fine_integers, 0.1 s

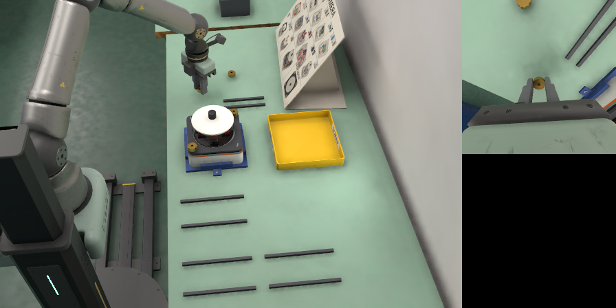R 457 -373 842, 0 0 -100, -80 -61 0, 23. Base. Camera -815 -398 1912, 67 -3 -74, -8 -100 -3
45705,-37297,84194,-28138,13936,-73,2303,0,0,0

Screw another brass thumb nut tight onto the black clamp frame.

43819,-36853,87058,-30024,9105,-8,0,15,0,0
